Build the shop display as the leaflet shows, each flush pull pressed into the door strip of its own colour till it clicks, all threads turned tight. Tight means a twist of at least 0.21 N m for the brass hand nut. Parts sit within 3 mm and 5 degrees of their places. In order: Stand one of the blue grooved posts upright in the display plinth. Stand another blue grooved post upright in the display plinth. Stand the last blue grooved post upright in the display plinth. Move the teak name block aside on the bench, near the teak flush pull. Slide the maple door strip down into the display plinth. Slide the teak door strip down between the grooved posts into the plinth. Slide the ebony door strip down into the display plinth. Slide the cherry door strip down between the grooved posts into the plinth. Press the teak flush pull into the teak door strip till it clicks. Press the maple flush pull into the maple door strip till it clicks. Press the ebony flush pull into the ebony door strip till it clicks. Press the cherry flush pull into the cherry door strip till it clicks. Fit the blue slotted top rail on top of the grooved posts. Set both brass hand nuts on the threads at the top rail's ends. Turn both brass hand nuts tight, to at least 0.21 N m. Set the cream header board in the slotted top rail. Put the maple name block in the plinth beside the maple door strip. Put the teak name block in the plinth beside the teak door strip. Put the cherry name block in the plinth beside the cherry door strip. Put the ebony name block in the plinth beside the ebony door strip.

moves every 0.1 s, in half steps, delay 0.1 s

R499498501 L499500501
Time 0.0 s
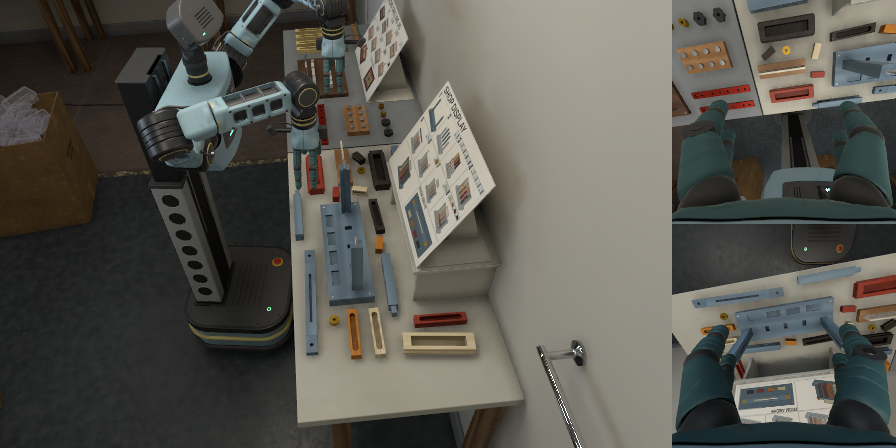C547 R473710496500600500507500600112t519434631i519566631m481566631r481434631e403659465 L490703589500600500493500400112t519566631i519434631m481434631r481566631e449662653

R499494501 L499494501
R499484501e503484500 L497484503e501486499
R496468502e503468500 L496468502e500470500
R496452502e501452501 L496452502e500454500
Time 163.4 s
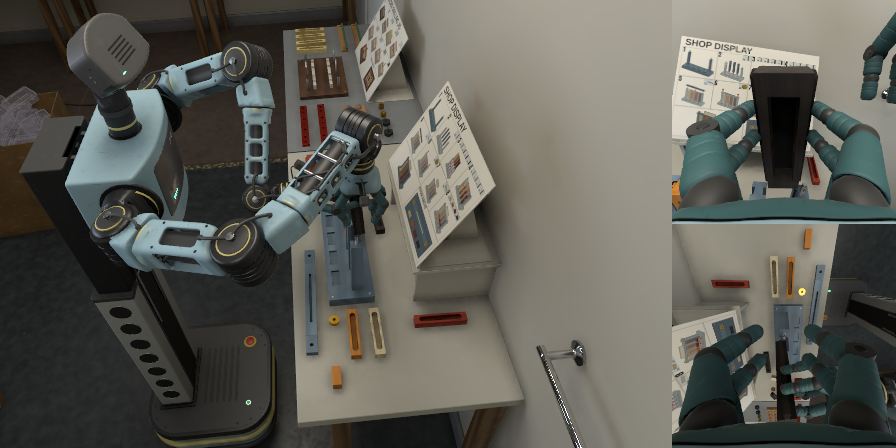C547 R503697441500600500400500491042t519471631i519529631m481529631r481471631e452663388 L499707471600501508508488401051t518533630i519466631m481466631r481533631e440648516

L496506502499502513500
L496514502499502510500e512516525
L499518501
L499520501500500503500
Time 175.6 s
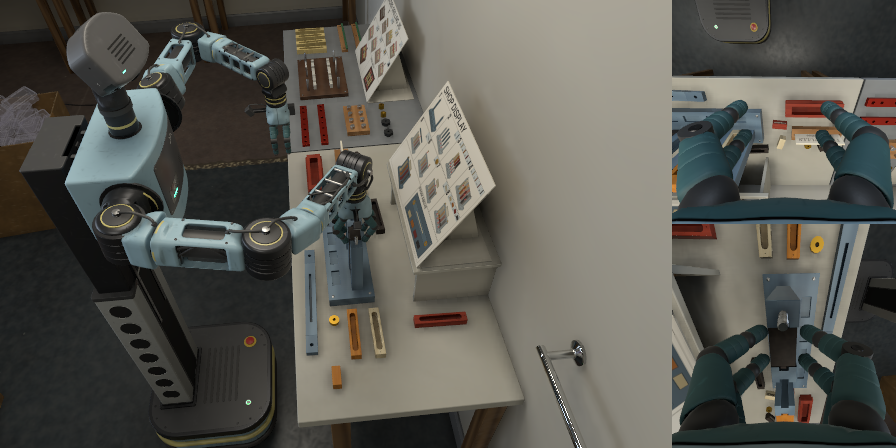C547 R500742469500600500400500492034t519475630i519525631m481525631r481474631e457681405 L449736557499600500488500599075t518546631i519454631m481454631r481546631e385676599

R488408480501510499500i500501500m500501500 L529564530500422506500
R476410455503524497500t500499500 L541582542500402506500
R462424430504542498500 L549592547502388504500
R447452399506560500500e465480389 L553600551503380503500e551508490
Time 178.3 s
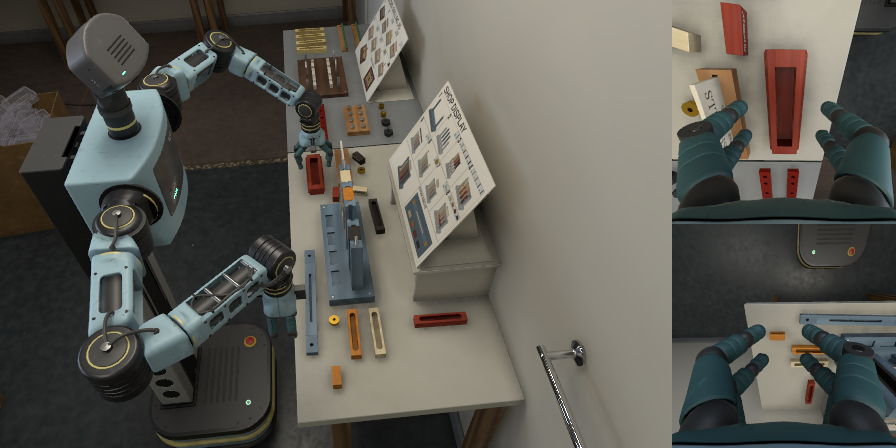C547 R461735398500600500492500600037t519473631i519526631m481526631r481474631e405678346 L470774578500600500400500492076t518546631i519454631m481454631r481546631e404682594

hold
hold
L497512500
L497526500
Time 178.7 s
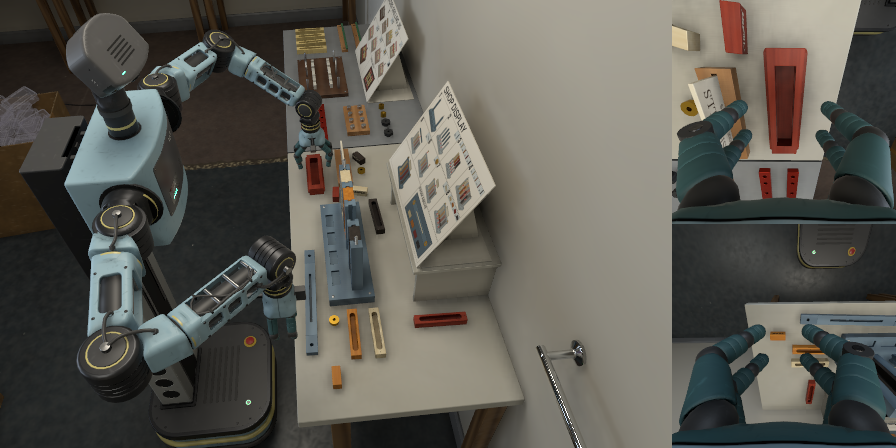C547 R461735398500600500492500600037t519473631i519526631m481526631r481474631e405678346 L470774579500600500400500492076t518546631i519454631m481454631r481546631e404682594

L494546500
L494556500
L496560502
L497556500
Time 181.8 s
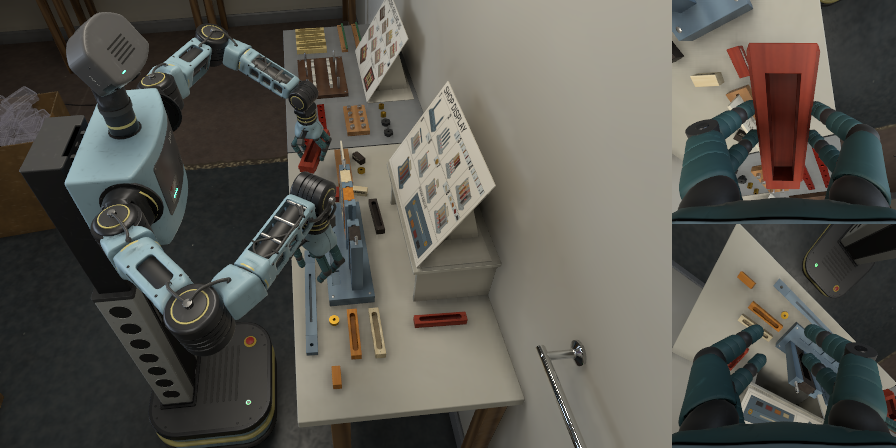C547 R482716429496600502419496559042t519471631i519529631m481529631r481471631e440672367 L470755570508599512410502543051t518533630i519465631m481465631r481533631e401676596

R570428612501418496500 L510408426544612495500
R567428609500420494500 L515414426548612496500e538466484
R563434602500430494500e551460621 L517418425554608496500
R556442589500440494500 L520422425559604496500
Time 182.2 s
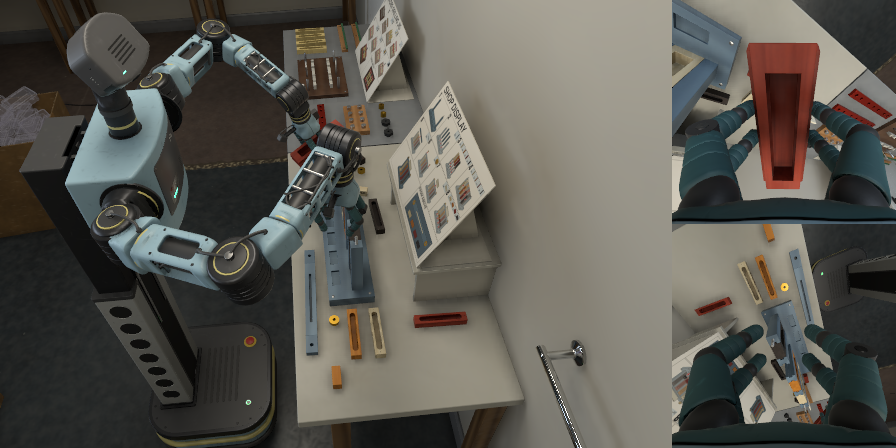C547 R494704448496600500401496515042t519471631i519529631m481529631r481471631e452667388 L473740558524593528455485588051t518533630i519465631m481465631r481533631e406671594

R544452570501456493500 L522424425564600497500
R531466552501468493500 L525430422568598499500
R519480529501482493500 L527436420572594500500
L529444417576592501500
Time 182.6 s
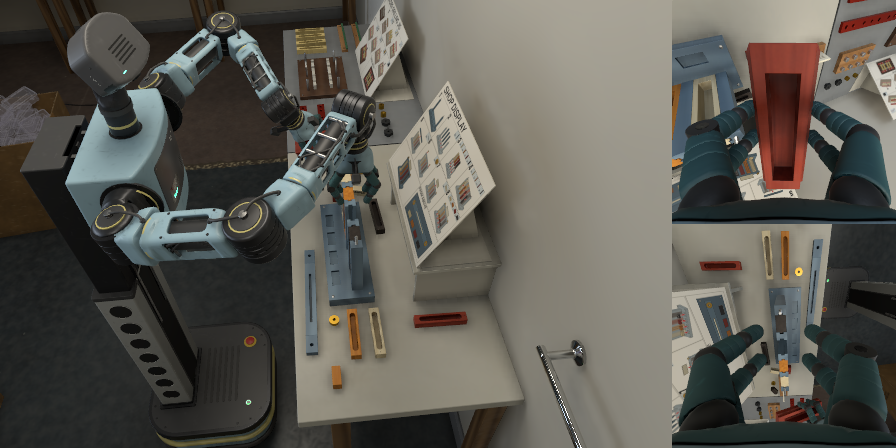C547 R501697459499600500400499492042t519471631i519529631m481529631r481471631e455662401 L478727545547578542510449585051t518533630i519465631m481465631r481533631e417664586

L532452417581588503500
L534458416584584502500
L533462413588582501500e564452407
L533466410589578499500e559452398
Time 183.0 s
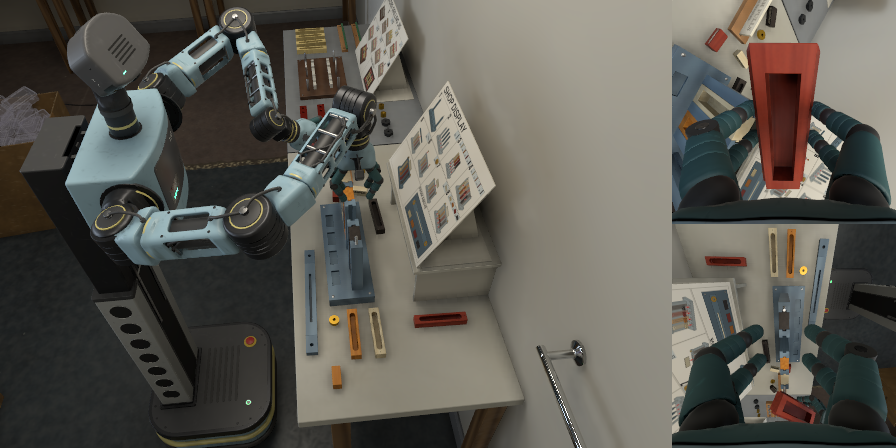C547 R501697459500600500400500492042t519471631i519529631m481529631r481471631e455662401 L485719531568557546544418536051t518533630i519465631m481465631r481533631e429656573

L532468406592574497500e551452389
L529472403595570494500
L526476400599566492500
L525478399600562491500
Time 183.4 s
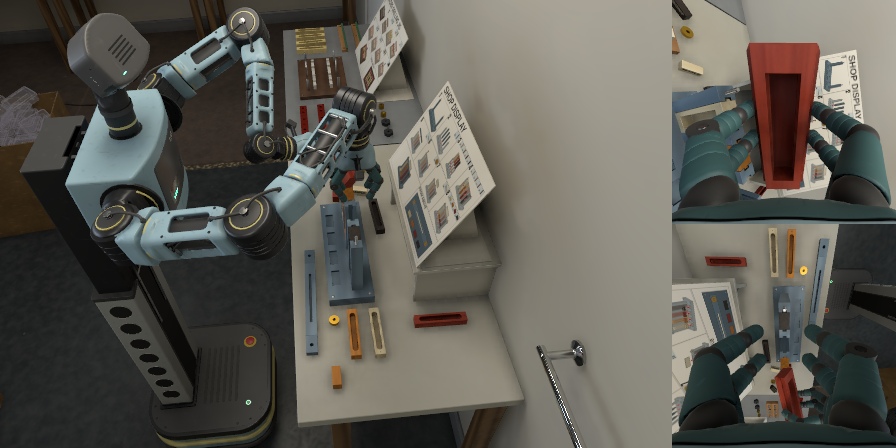C547 R501697459500600500400500492042t519471631i519529631m481529631r481471631e455662401 L492714514588531537544417466051t518533630i519465631m481465631r481533631e438648553

L521484403602556489500
L518490409600550491500
L514496419595542491500
L510500429586534491500
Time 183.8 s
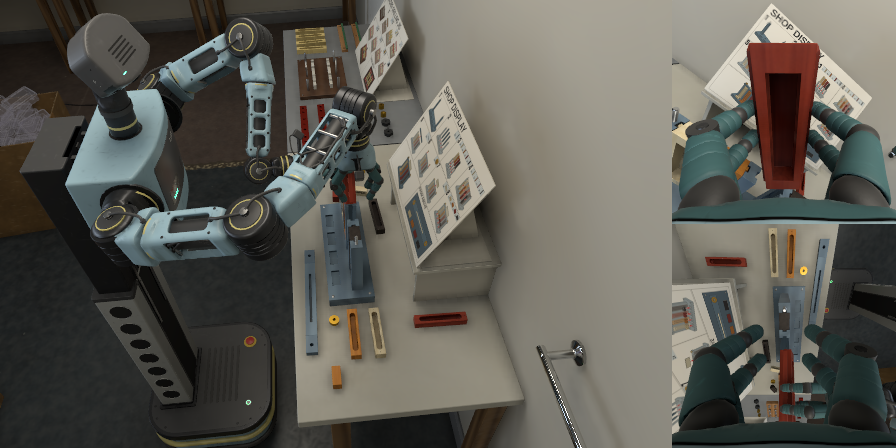C547 R501697459500600500400500492042t519471631i519529631m481529631r481471631e455662401 L496711498598509519521453414051t518533630i519465631m481465631r481533631e440644532

L506502445571526493500e499504435
L503502459555518495500e501510462
L501502476532510498500
hold
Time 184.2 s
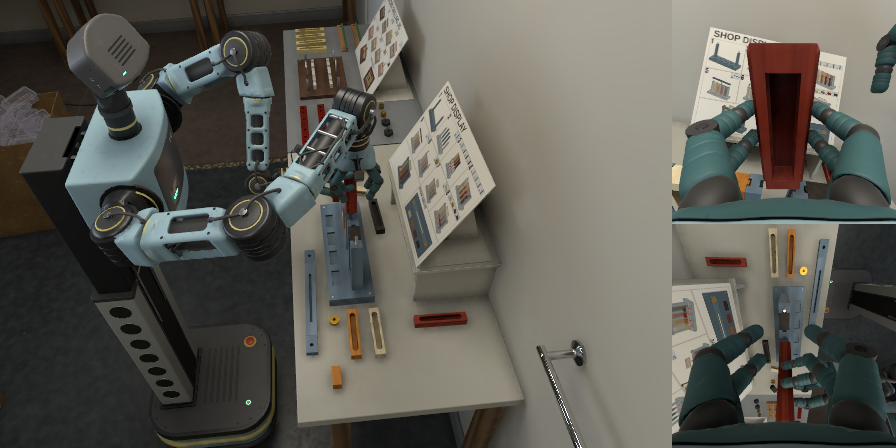C547 R501697459500600500400500492042t519471631i519529631m481529631r481471631e455662401 L497712489600500508508487401051t518533630i519465631m481465631r481533631e440645522

hold
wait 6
R496498502 L497498503
hold
hold
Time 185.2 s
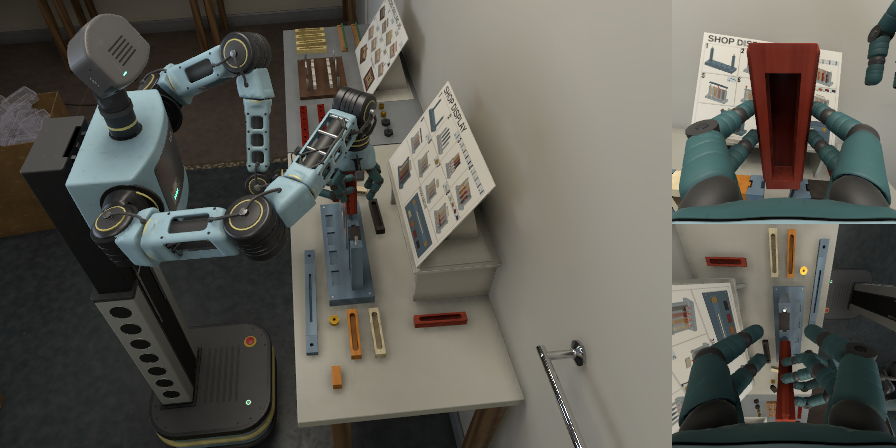C547 R501697459500600500400500492042t519471631i519529631m481529631r481471631e455662401 L497712489600500508508488401051t518533630i519465631m481465631r481533631e439645522

hold
L497504500e507510504
L497510500e511520508
L497518500500498500500e516530510
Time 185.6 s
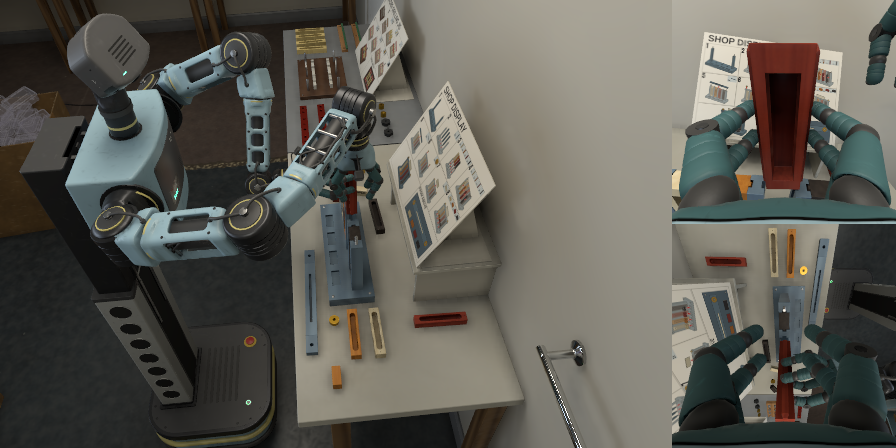C547 R501696459500600500400500492042t519471631i519529631m481529631r481471631e455662401 L497712489600500508508488401051t518533630i519465631m481465631r481533631e440646523

L499522501e516532510
L497520503e513526507
L497514506
L496508507
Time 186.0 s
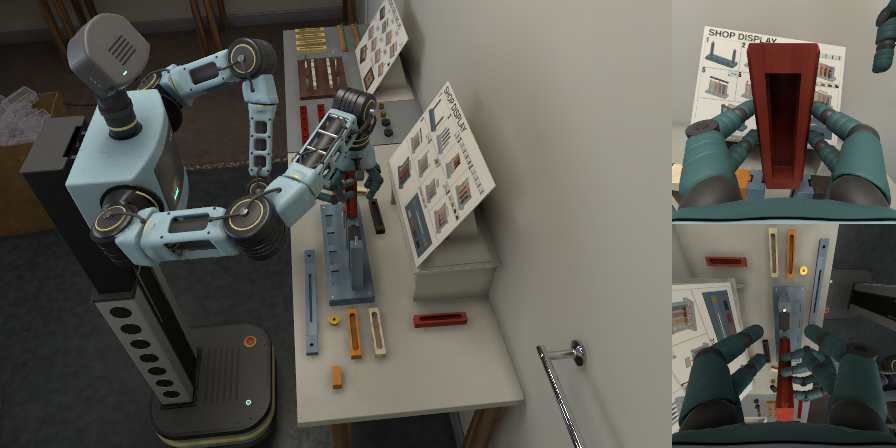C547 R501697459500600500400500492042t519471631i519529631m481529631r481471631e455662401 L497716489600500509509488401051t518533630i519465631m481465631r481533631e442650524

L497506509501500499500
L497508503504500498500
L498510496508500500500
L498510490510500501500
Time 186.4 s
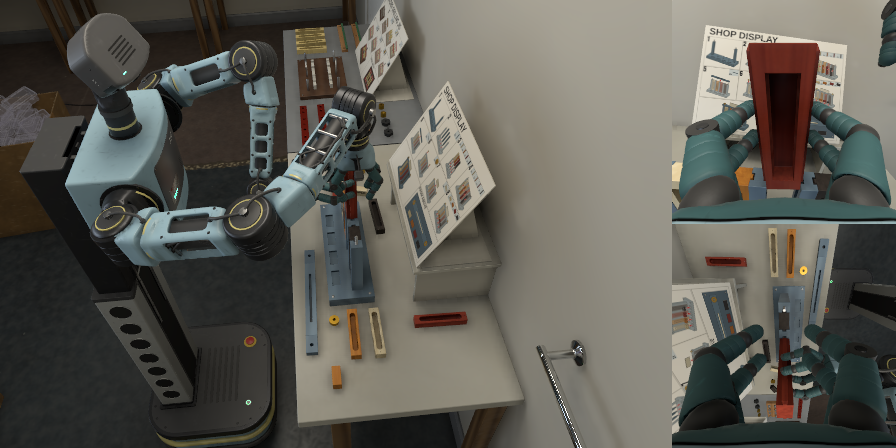C547 R501696459500600500400500492042t519471631i519529631m481529631r481471631e455662401 L497718490600500509509490401051t518533630i519465631m481466631r481533631e443652523

L498510487513500501500e506516494
L497510486516500501500e507522498
L498512487514500500500e510526504
L497514492510500501500e509524503
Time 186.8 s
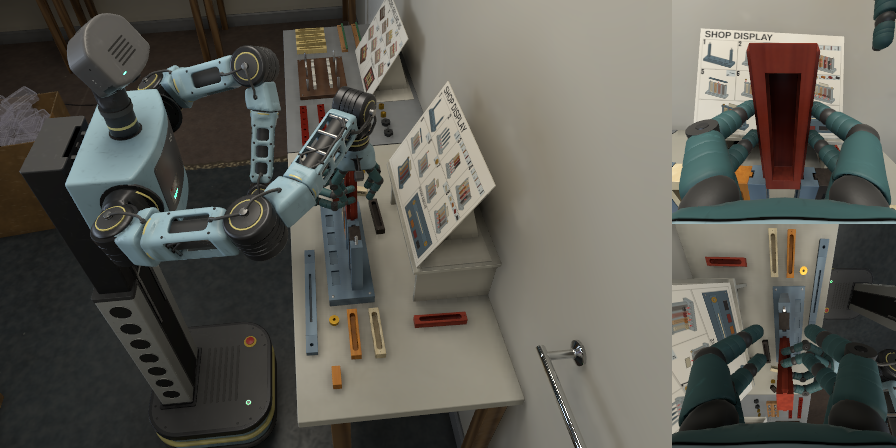C547 R501697459500600500400500492042t519471631i519529631m481529631r481471631e455662401 L497720487600500509509499400051t518533630i519465631m481465631r481533631e444655522

L498514496e509522508
hold
hold
L496500502
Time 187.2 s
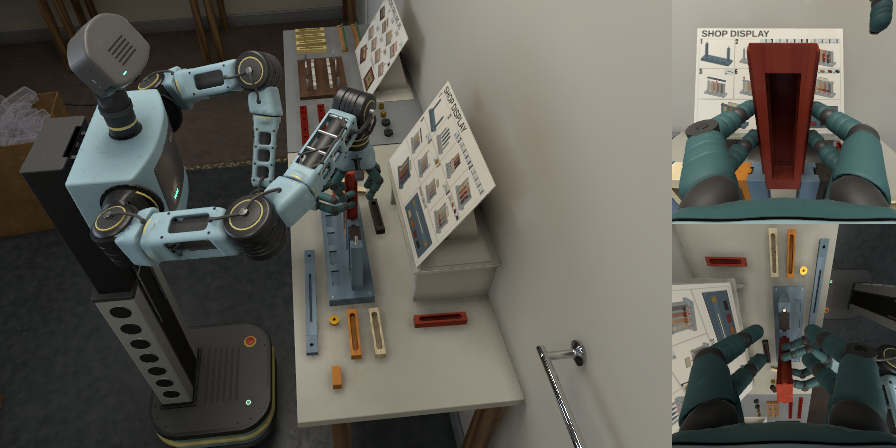C547 R501697459500600500400500492042t519471631i519529631m481529631r481471631e455662401 L498722486600500509509501400051t518533630i519465631m481465631r481533631e445658523

hold
hold
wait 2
R496502510
R496504521
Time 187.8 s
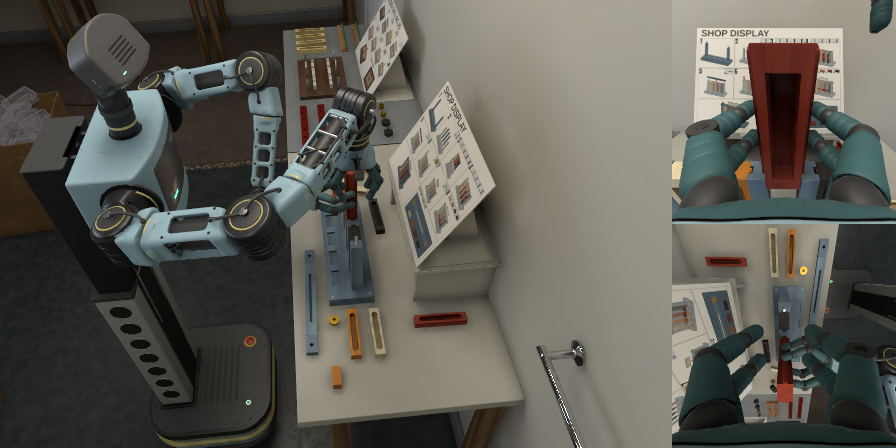C547 R501697459500600500400500492042t519471631i519529631m481529631r481471631e455662401 L497722487600500509509501400051t518533630i519465631m481465631r481533631e445658523

R494508541
R491512558
R490516574
R490518582500500500500
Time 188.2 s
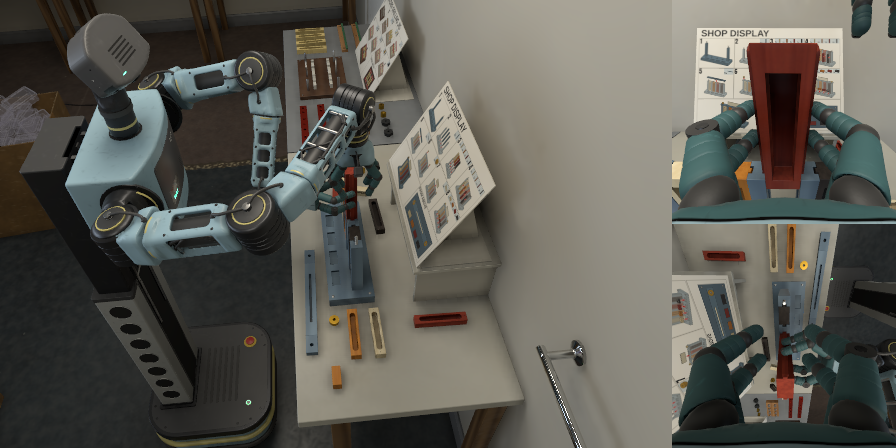C547 R500699468500600500400500492042t519471631i519529631m481529631r481471631e456663408 L497722486600500509509501400051t518533630i519465631m481465631r481533631e445658523

R490518582
R489518578
R490514565e494498561
R491512553
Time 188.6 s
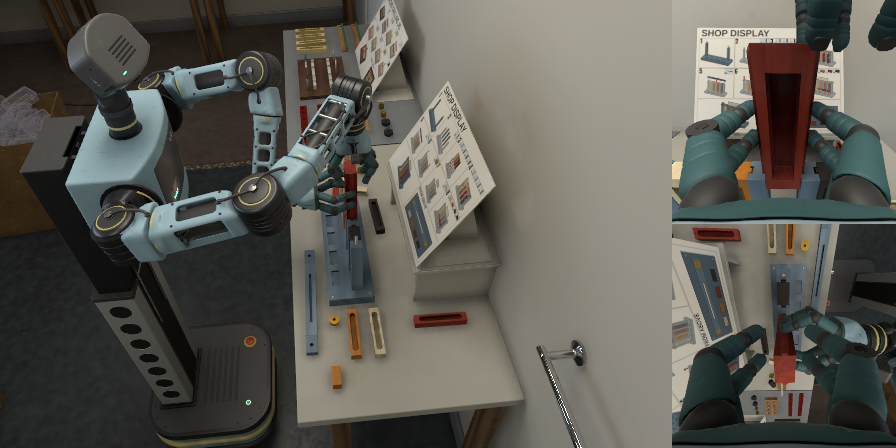C547 R499702482499600500400499492042t519471631i519529631m481529631r481471631e456664421 L497722487600500509509500400051t518533630i519465631m481465631r481533631e445658523

R495508537
R495506526
hold
hold
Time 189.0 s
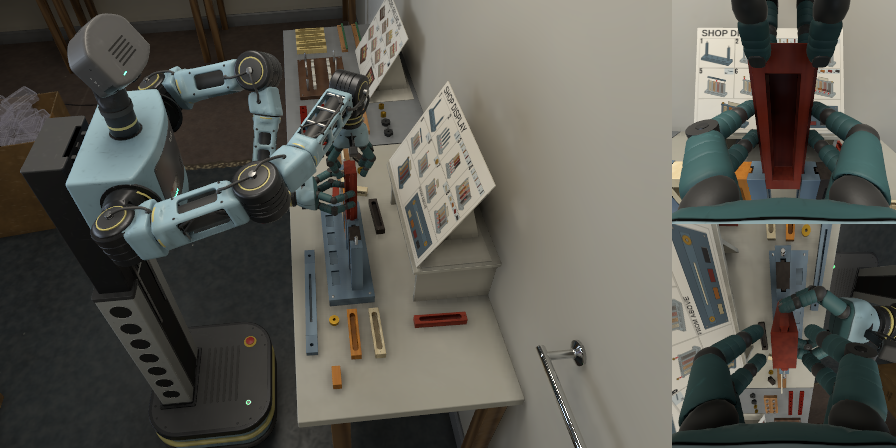C547 R499703487500600500400500492042t519471631i519529631m481529631r481471631e455663426 L497722487600500509509500400051t518533630i519465631m481465631r481533631e445658523

hold
Rt500505500i500494500m500494500r500506500
Rt500502500i500497500m500497500r500504500
Rt500509498i500485496m500485496r500515496
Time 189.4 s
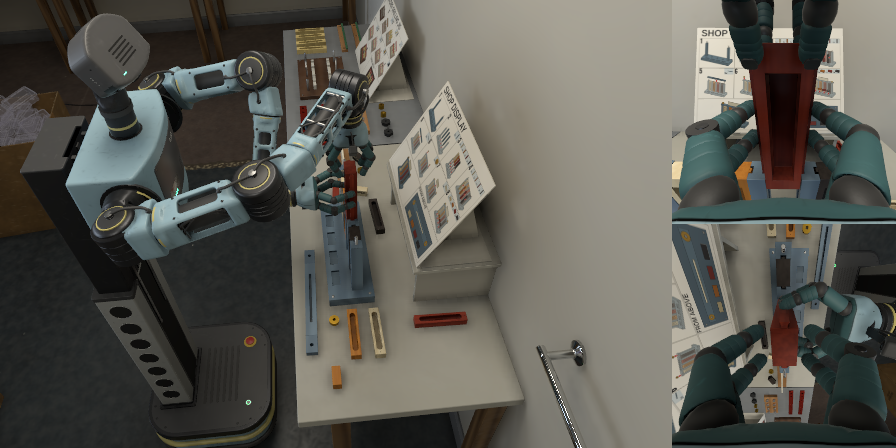C547 R499703487500600500400500492036t519474631i519526631m481526631r481474631e455663426 L497722487600500509509500400051t518533630i519465631m481465631r481533631e445658523

Rt500504500i500495500m500495500r500505500
Rm500496500r500504500
Rt500502501i500504501m500503501r500498501
Rt500503501i500503501
Rt500503499i500494498m500494498r500507498
Rt500511496i500479493m500479493r500521493
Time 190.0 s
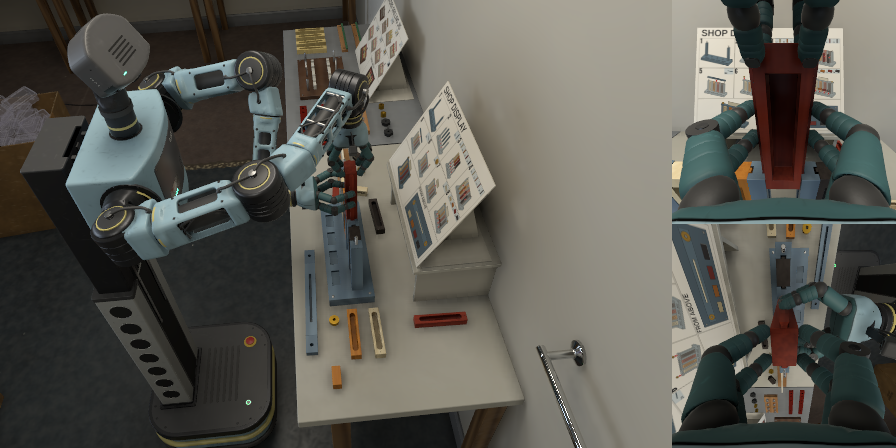C547 R499703487500600500400500492028t519480631i519523631m481523631r481478631e455663426 L497722487600500509509500400051t518533630i519465631m481465631r481533631e445658523

Rt500519491i500467485m500468485r500532485
Rt500521490i500467484m500467483r500532483
Rt500520491m500468484r500532483
Ri500469484
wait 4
R496498499
hold
hold
Lt500482496i500530491m500531491r500472492
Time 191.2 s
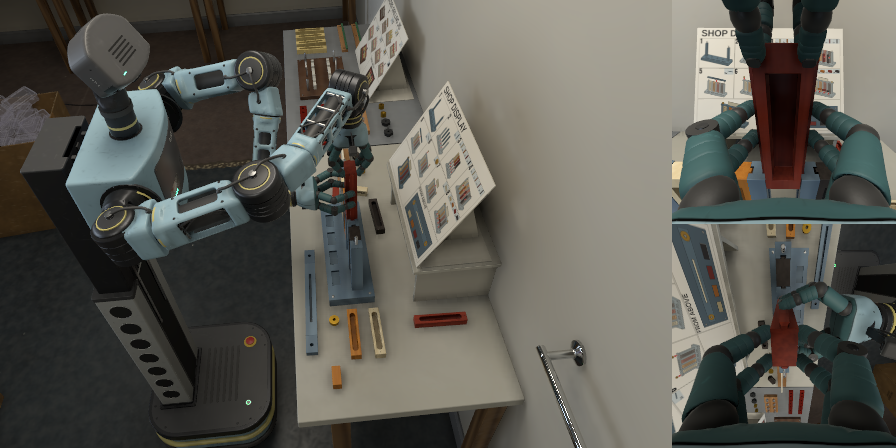C547 R499703487500600500400500492022t519482630i519519630m481519630r481482630e455663426 L497722487600500509509500400053t518534630i519465631m481465631r481534631e445658523

Lt500494499i500511498m500511498r500490498
Lt500501500i500499500m500499500r500501500
Lt500503500i500497500m500497500r500503500
Lt500505500i500495500m500495500r500505500
Lt500508500i500492500m500492500r500508500
Lt500507501i500494500m500494500
Lt500504501i500497500m500497500
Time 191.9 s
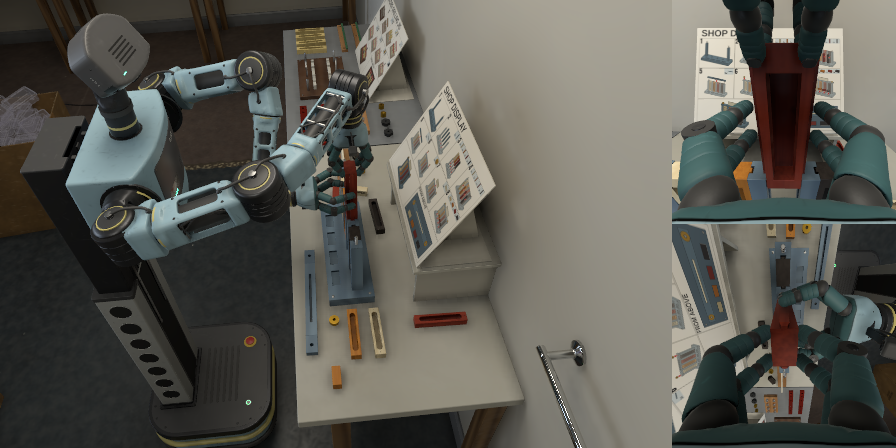C547 R499703487500600500400500492022t519482630i519519630m481519630r481482630e455663426 L497722487600500509509501400069t518542631i519457631m481457631r481542631e445658523

Lr500502500
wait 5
L494498500
R496504499 L473498496
R496512499 L445498494
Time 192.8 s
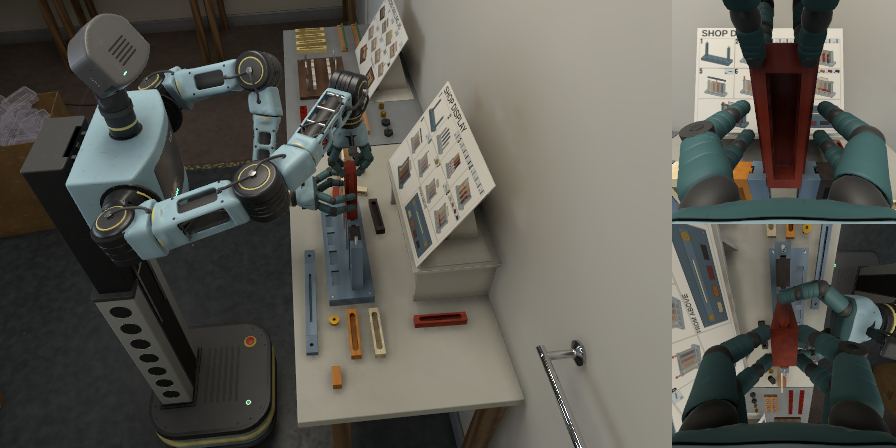C547 R499703487500600500400500492022t519482630i519519630m481519630r481482630e455664425 L496722487600500509509501400069t518543631i519457631m481457631r481543631e445658523

R496524499t500519492m500468483 L414500492
R496534499 L397500492499498501500
R496550499 L400502504489494512500
R499566499 L415504516475484526500
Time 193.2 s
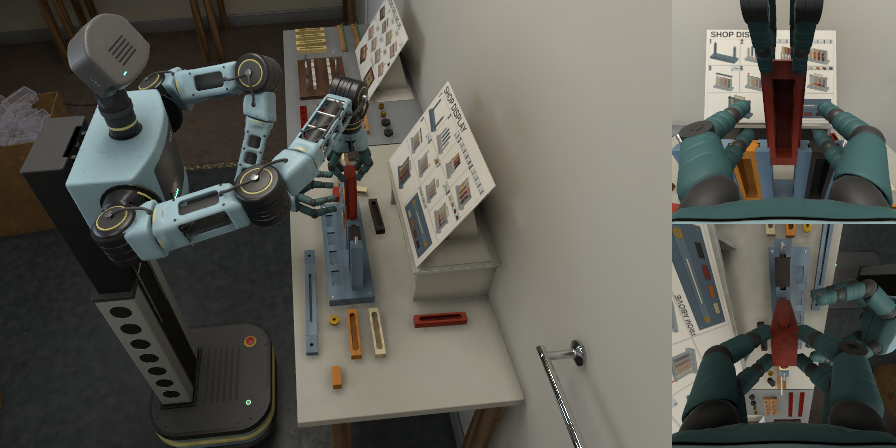C547 R498709487500600500400500492022t519482630i519519630m481519630r481482630e456666424 L481722485600503509509499400069t518543631i519457631m481457631r481543631e445659521

R499578499 L434510540457468539500e510512568
R497584500 L448514561442448547500e503496575
R497584500 L456518580434432542500e494476567
R497584500 L462518589433418535500e486456555
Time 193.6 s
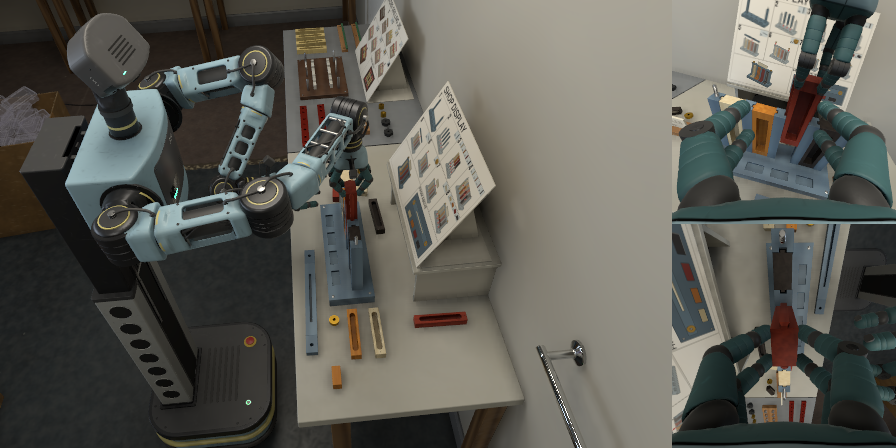C547 R499724487500600500400500492022t519482630i519519630m481519630r481482630e457673423 L471725495591532528536475410069t518543631i519457631m481457631r481543631e446658532

R496584499 L465518594436410530500e480454561
R496582499 L468516594437404525500e481476587
R496570499 L468516597438402521500e478502612
R497552500 L468514600440400517500
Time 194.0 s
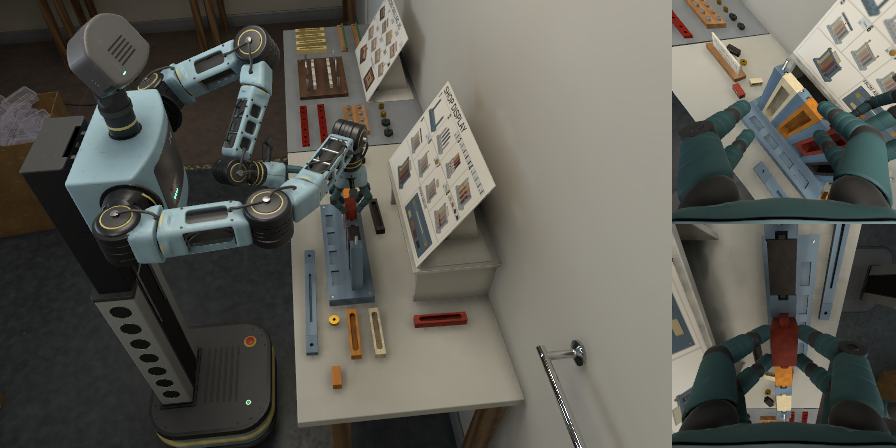C547 R498738487500600500400500492022t519482630i519519630m481519630r481482630e457680423 L465729511561560552579458456069t518543631i519457631m481457631r481543631e442653545

R497536500 L468514600442400511500
R497522500 L467514598444398507500
L465514594446398504500
L465512591446396501500
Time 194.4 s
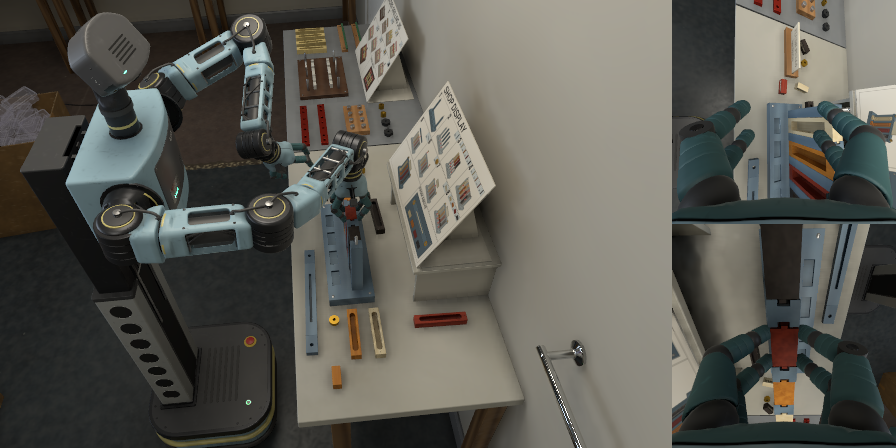C547 R499743487500600500400500492022t519482630i519519630m481519630r481482630e457682423 L459732528526581553588458522069t518543631i519457631m481457631r481543631e433658569

L467510590448398497500
L469508587449398495500
L469508584450398491500
L472506581452398490500
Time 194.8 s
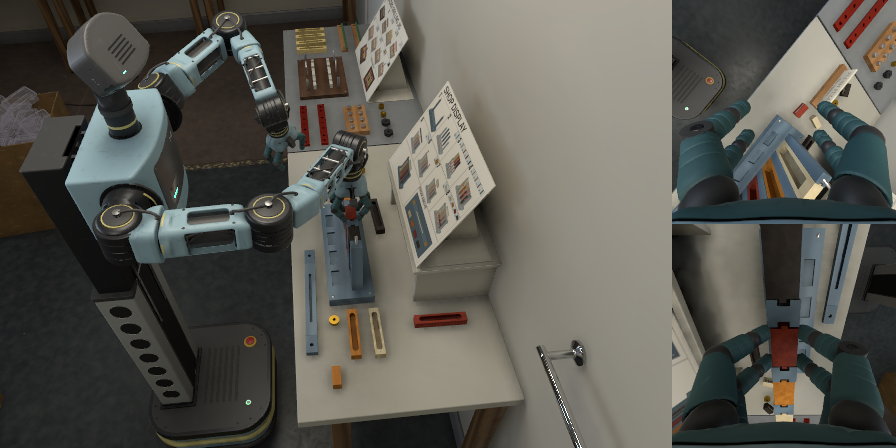C547 R499743487500600500400500492022t519482630i519519630m481519630r481482630e457682423 L453734543501595532554473579069t518543631i519457631m481457631r481543631e413666590

R497502497t500518493r500532482 L475504576456406488500
L479502566460416490500
L484502551470432491500
L489502537477448492500
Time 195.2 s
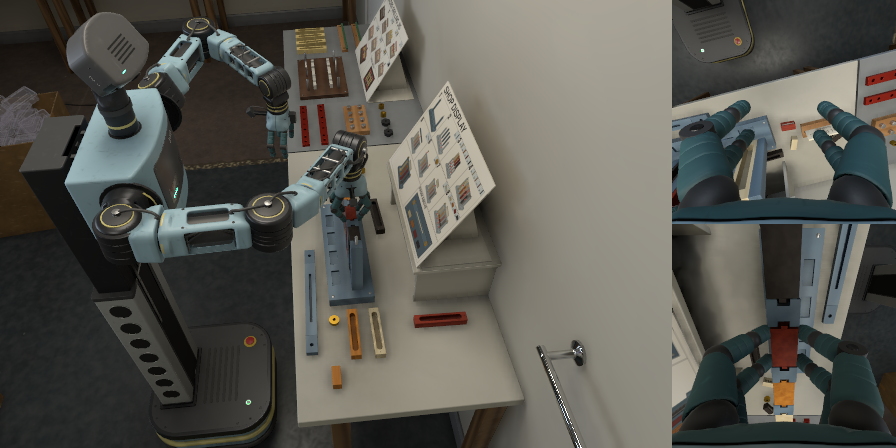C547 R498743487500600500400500492022t519482630i519519630m481519630r481482630e457682423 L449735555498600506505494600069t518543631i519457631m481457631r481543631e390674598

L495500520487470496500
hold
hold
hold
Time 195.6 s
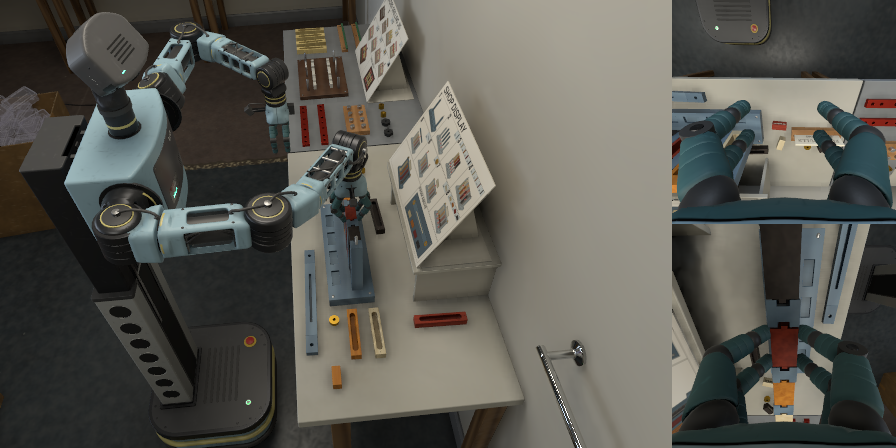C547 R499743487500600500400500492022t519482630i519519630m481519630r481482630e457683423 L448735557499600500491500600069t518543631i519457631m481457631r481543631e384676599

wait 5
L498498496
hold
hold
hold
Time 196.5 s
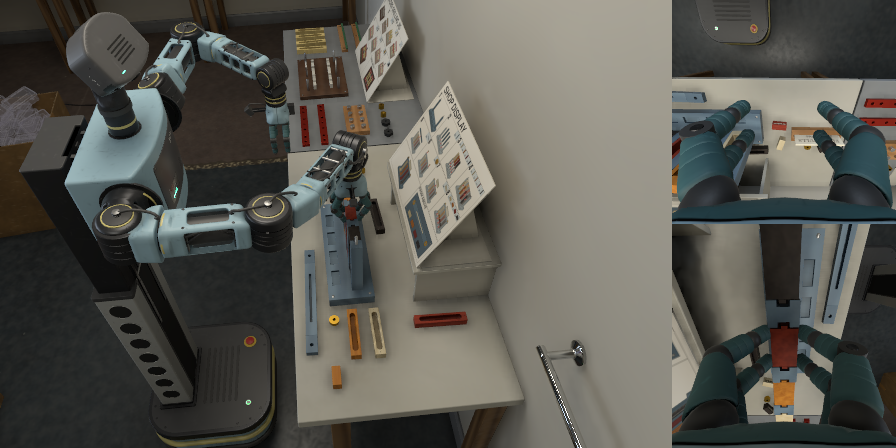C547 R499743487500600500400500492022t519482630i519519630m481519630r481482630e457682423 L448735557499600500492500600069t518543631i519457631m481457631r481543631e385676599

Rt500514495i500475489m500475488r500525488
Rt500505499i500491497m500491497r500509497
Rt500499500i500501500m500501500r500499500
Rt500497500i500503500m500503500r500497500
Rt500496500i500504500m500504500r500496500
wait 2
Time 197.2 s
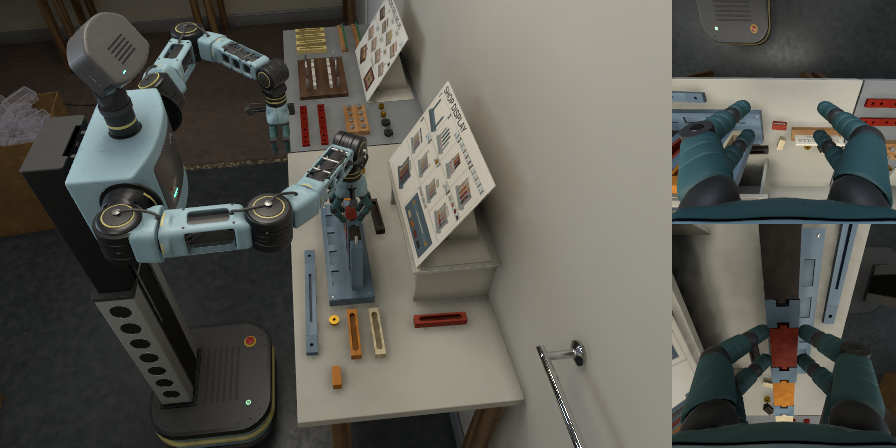C547 R499743487500600500400500492031t519477630i519524630m481524630r481477630e457683423 L448735557499600500492500600069t518543631i519457631m481457631r481543631e385676599

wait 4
Rt500499500i500501500m500501500r500499500
R497494497t500498501r500498501
R497474497i500502501m500502501
R498450496t500495501i500504501m500504501r500495501
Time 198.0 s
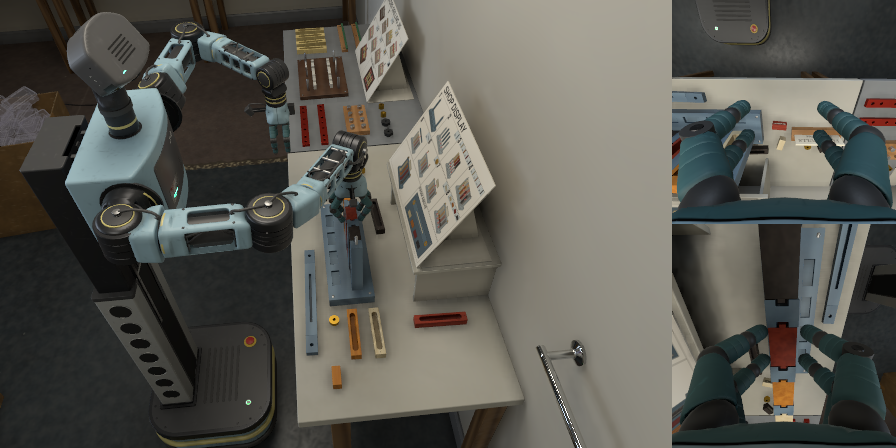C547 R498742487500600500400500492034t519475631i519525630m481525630r481475631e457682422 L448735557499600500492500600069t518543631i519457631m481457631r481543631e385676599

R498428484r500496500
R501418467501500501500m500503500e505460472 Le501500499
R503426436503502503500e504464443
R506444407504504504500i500501500e503474419
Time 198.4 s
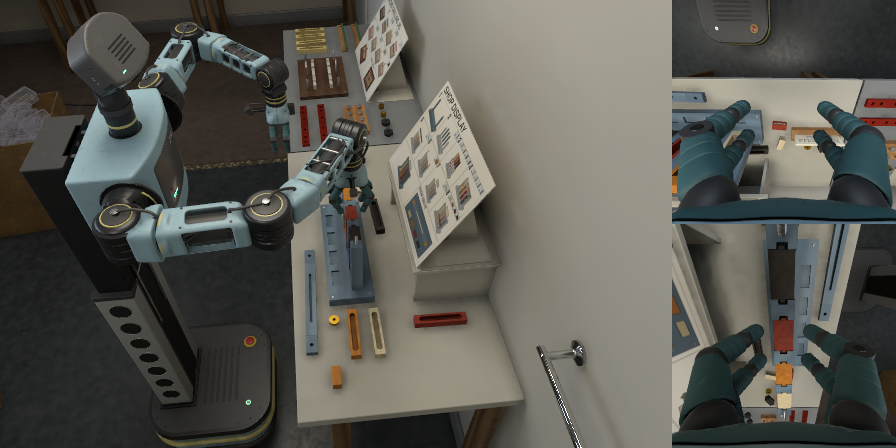C547 R499729483500600501400500492041t519471631i519528631m481528631r481471631e458676417 L448735557499600500492500600069t518543631i519457631m481457631r481543631e385676599

R507470377504506504500e496494394
R508494361506506503500e486504379
R505522358504506504500e479518383
R501544363e474520394
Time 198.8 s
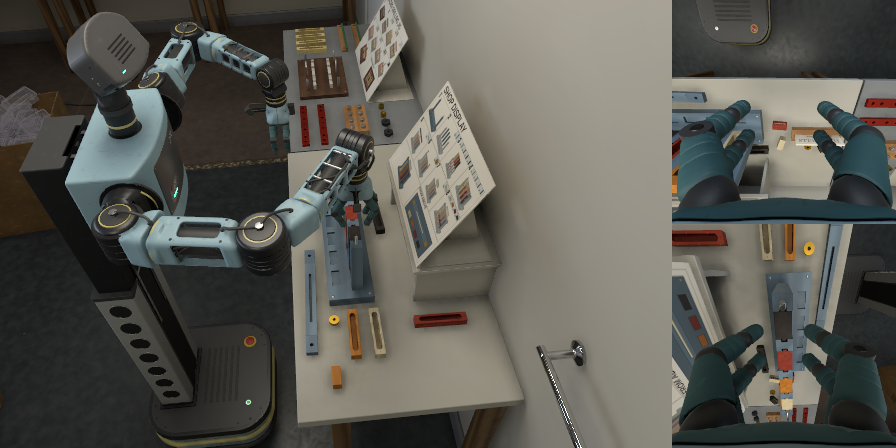C547 R501728458499600505400499496042t519471631i519529631m481529631r481471631e456676397 L448735557499600500492500600069t518543631i519457631m481457631r481543631e385676599

R499566371499504504500
R496580380
R493594388
R491604394499498501500
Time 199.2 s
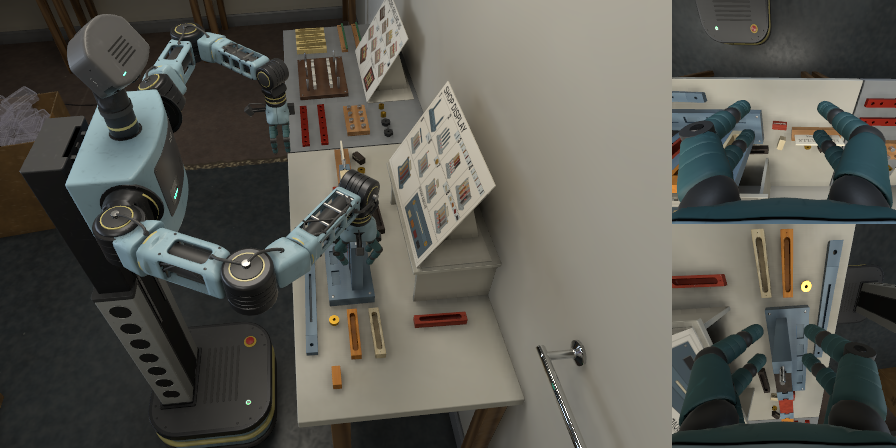C547 R501740440497600504400497497042t519471631i519529631m481529631r481471631e450681382 L448735557499600500492500600069t518543631i519457631m481457631r481543631e384677599

R489610398500498500500
R487614404501496499500
R487612410e464534460 L499500499
R488602420501496496500e470526468
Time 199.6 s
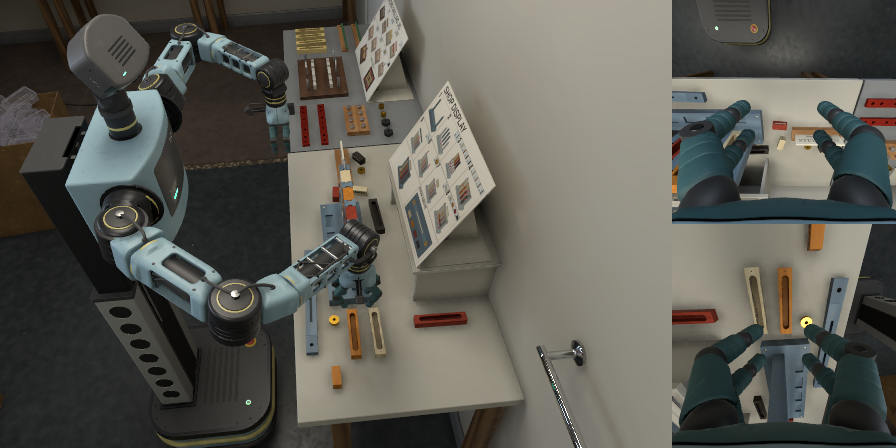C547 R499762422497600505400497495042t519471631i519529631m481529631r481471631e444689372 L448735557499600500492500600069t518543631i519457631m481457631r481543631e385676599

R490584432500498494500
R492564451
R494536469498500496500
R497516486
